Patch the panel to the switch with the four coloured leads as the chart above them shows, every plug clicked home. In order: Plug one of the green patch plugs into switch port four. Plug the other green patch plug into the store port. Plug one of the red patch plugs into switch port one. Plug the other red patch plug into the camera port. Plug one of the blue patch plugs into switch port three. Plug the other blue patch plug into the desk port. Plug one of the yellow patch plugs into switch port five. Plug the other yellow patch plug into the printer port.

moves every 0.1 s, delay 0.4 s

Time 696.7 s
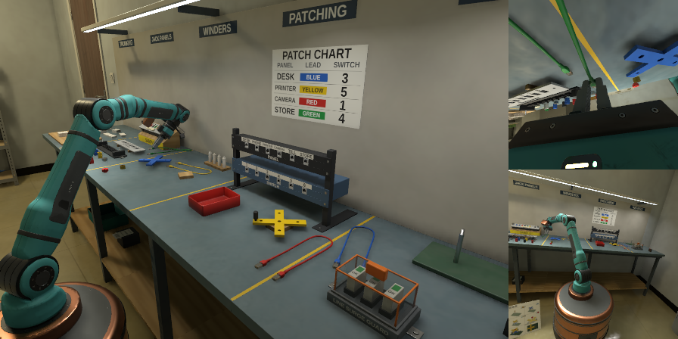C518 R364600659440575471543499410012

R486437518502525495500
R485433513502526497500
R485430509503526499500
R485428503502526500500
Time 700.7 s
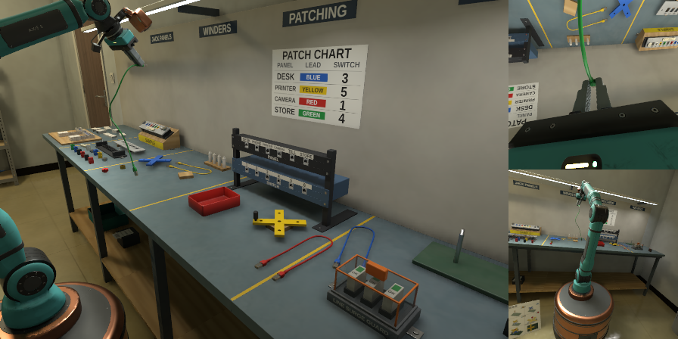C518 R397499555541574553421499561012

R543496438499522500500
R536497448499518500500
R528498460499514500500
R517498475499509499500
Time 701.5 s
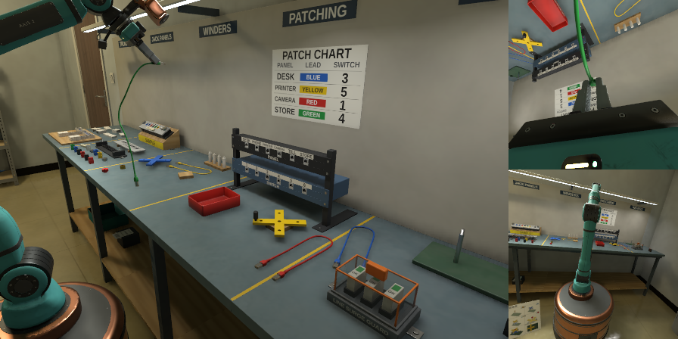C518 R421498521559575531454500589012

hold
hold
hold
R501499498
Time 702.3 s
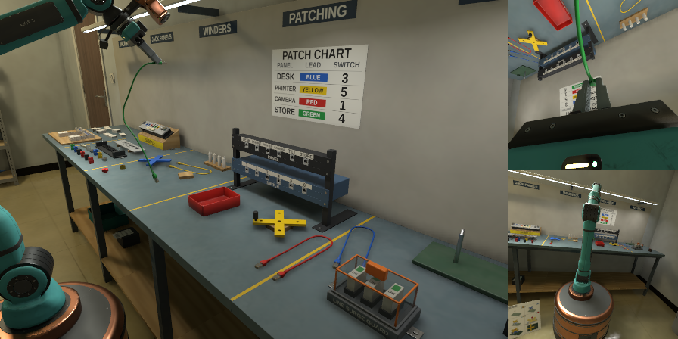C518 R422498520560574529456500590012

hold
hold
hold
B497498500
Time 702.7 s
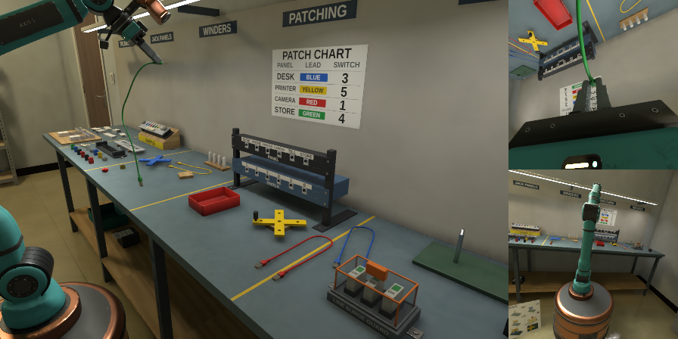C518 R423498519560574529456500590012

B491493500
B481485500
B471477501
R502500497501500501500 B463471501
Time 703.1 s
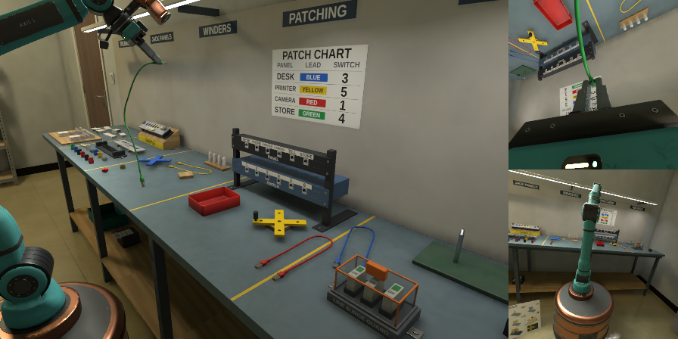C518 R423498519560574529456501590012

R501500498 B456466501
B451461501
B447458501
B445457501
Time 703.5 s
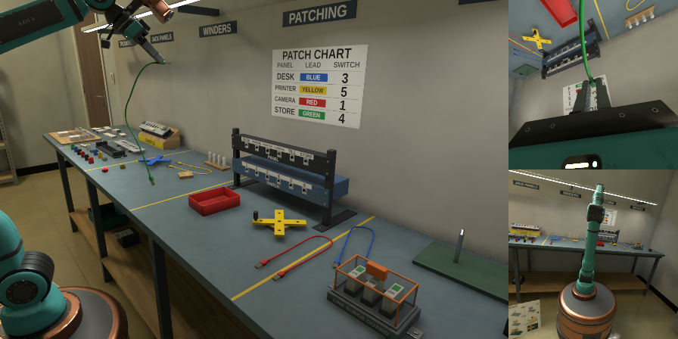C518 R430498508560574529456500590012

B445457500
B447458501
B450461501
B455466501
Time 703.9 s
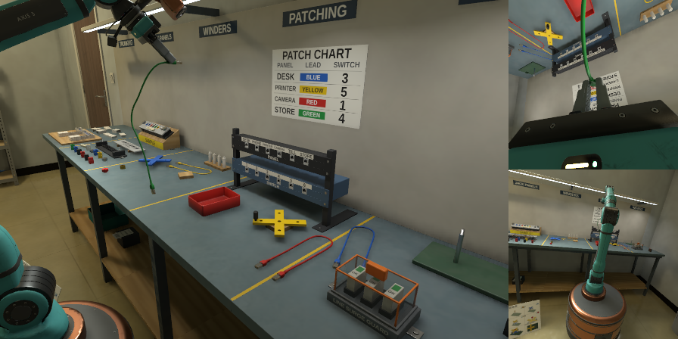C518 R445498486560574530456500590012

B463471500
B471477500
B480484500
B490492500
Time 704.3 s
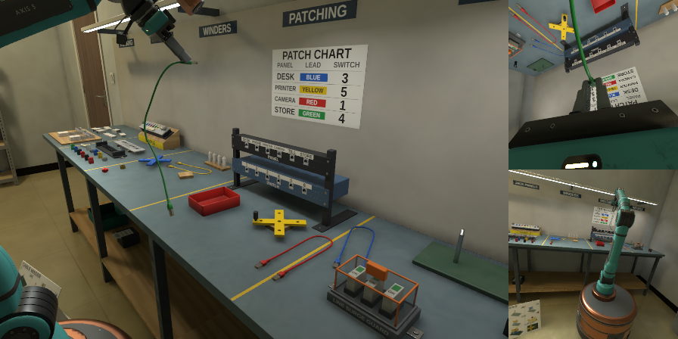C518 R459498465560575530455500590012

hold
hold
hold
hold
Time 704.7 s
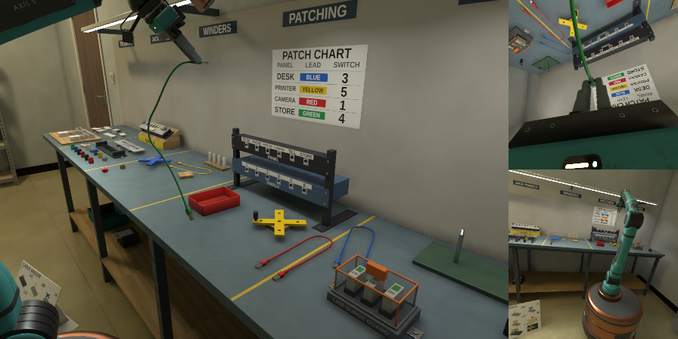C518 R466498455559575530455499590012

hold
hold
hold
R500508499
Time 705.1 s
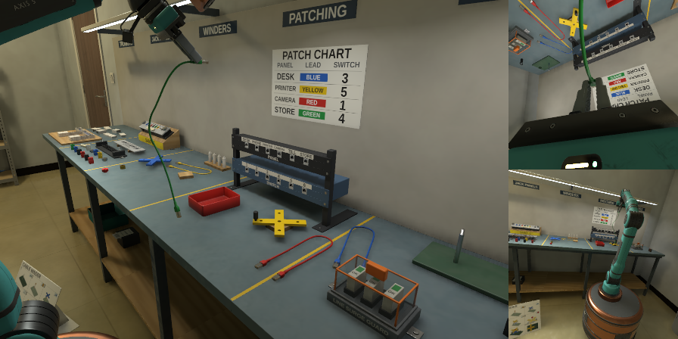C518 R465498456560574530455500590012

R500517499
R500525500
R499528500500500499500
R499530500
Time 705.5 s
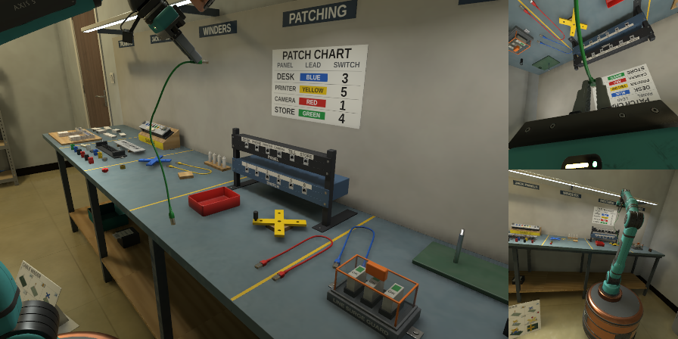C518 R465498456560574530455500590012

R500530500
R500530500501500499500
R500530500
R500530500
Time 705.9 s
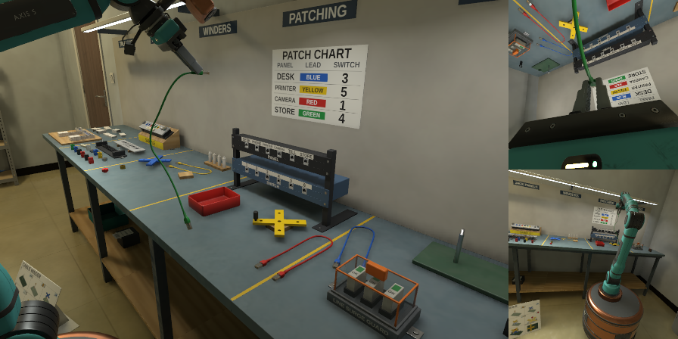C518 R465507456560574530456500590012

R500531500
R500535500
R500541499
R499552499
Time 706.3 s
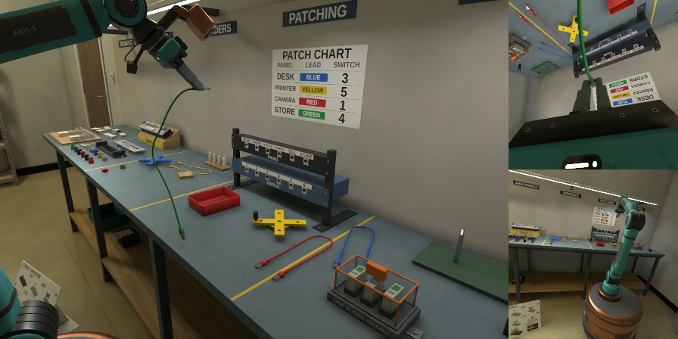C518 R465517456561573530456500590012

R500562499
R502570500500500499500
R505573502500499499500
R511572507501497499500
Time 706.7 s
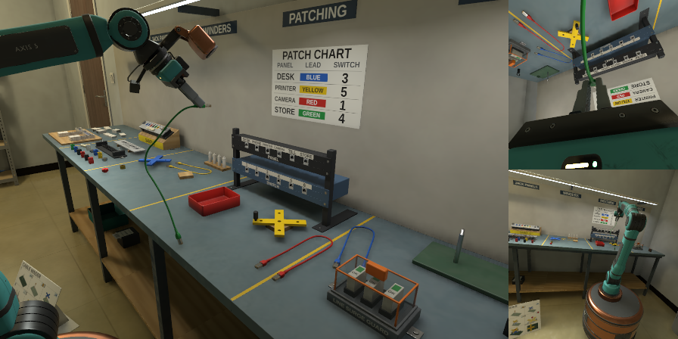C518 R466529457561573530456500590012

R519569512501494499500
R530564518502491498500
R539558523502489498500
R547551528502487497500
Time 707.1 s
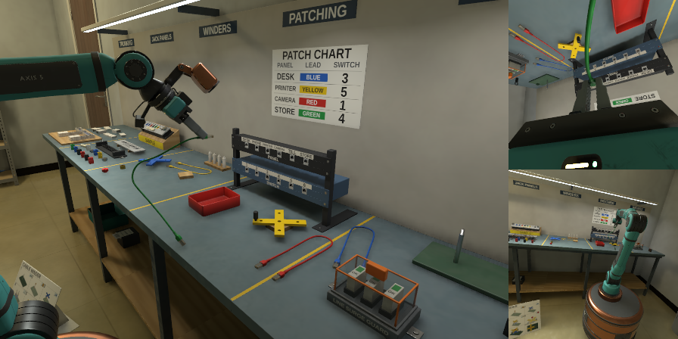C518 R467552458561573531455500589012

R551545531502485497500
R553541533503484496500
R553539533503484496500
R550535531503487496500
